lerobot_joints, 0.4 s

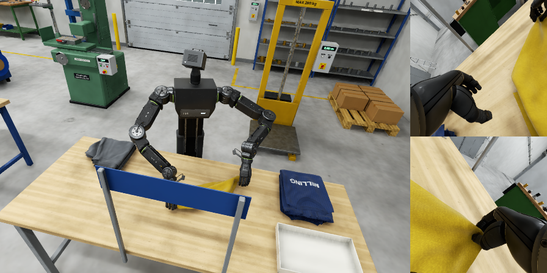R joints 60 33 -91 76 33 -45 63, 604 -159 50, 0 -1 -100, 100 8 0, 2, tips 14 36 103, 17 51 105, 3 49 104, -11 45 102, -23 46 92. L joints 66 55 -80 99 59 -56 32, 553 231 176, -12 4 -99, -95 30 12, 48, tips 13 -9 105, 18 -69 106, 3 -69 105, -10 -70 102, -23 -72 92. Torso joints 846. Base. Camera 1445 -180 1155, -80 16 -58, 14 99 7
{"right_j1.pos": 60.0, "right_j2.pos": 33.4, "right_j3.pos": -90.9, "right_j4.pos": 76.1, "right_j5.pos": 32.8, "right_j6.pos": -44.8, "right_j7.pos": 63.2, "right_grip.pos": 2, "right_thumb_x.pos": 13.6, "right_thumb_y.pos": 35.8, "right_thumb_z.pos": 102.6, "right_index_x.pos": 17.3, "right_index_y.pos": 50.7, "right_index_z.pos": 105.2, "right_middle_x.pos": 3.1, "right_middle_y.pos": 49.1, "right_middle_z.pos": 104.4, "right_ring_x.pos": -10.9, "right_ring_y.pos": 45.2, "right_ring_z.pos": 102.2, "right_little_x.pos": -23.3, "right_little_y.pos": 46.4, "right_little_z.pos": 91.5, "left_j1.pos": 66.0, "left_j2.pos": 54.8, "left_j3.pos": -79.8, "left_j4.pos": 99.1, "left_j5.pos": 59.1, "left_j6.pos": -56.4, "left_j7.pos": 32.3, "left_grip.pos": 59, "left_thumb_x.pos": 12.7, "left_thumb_y.pos": -9.1, "left_thumb_z.pos": 104.7, "left_index_x.pos": 17.7, "left_index_y.pos": -69.3, "left_index_z.pos": 105.5, "left_middle_x.pos": 3.5, "left_middle_y.pos": -69.3, "left_middle_z.pos": 105.0, "left_ring_x.pos": -10.4, "left_ring_y.pos": -70.3, "left_ring_z.pos": 102.4, "left_little_x.pos": -23.3, "left_little_y.pos": -71.7, "left_little_z.pos": 92.0, "t1.pos": 845.6, "forward.pos": 0.0, "left.pos": 0.0, "turn_left.pos": 0.0}

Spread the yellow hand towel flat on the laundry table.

{"right_j1.pos": 60.9, "right_j2.pos": 39.9, "right_j3.pos": -90.1, "right_j4.pos": 81.0, "right_j5.pos": 34.3, "right_j6.pos": -43.2, "right_j7.pos": 60.8, "right_grip.pos": 0, "right_thumb_x.pos": 14.8, "right_thumb_y.pos": 51.4, "right_thumb_z.pos": 95.5, "right_index_x.pos": 17.1, "right_index_y.pos": 39.3, "right_index_z.pos": 100.7, "right_middle_x.pos": 3.4, "right_middle_y.pos": 44.6, "right_middle_z.pos": 102.5, "right_ring_x.pos": -10.9, "right_ring_y.pos": 45.1, "right_ring_z.pos": 102.2, "right_little_x.pos": -23.2, "right_little_y.pos": 46.4, "right_little_z.pos": 91.5, "left_j1.pos": 64.8, "left_j2.pos": 54.1, "left_j3.pos": -80.2, "left_j4.pos": 98.5, "left_j5.pos": 57.9, "left_j6.pos": -54.5, "left_j7.pos": 31.7, "left_grip.pos": 60, "left_thumb_x.pos": 12.8, "left_thumb_y.pos": -8.6, "left_thumb_z.pos": 104.7, "left_index_x.pos": 17.7, "left_index_y.pos": -69.4, "left_index_z.pos": 105.5, "left_middle_x.pos": 3.5, "left_middle_y.pos": -69.4, "left_middle_z.pos": 104.9, "left_ring_x.pos": -10.5, "left_ring_y.pos": -70.7, "left_ring_z.pos": 102.4, "left_little_x.pos": -23.4, "left_little_y.pos": -72.4, "left_little_z.pos": 91.6, "t1.pos": 845.7, "forward.pos": 0.0, "left.pos": 0.1, "turn_left.pos": 0.0}
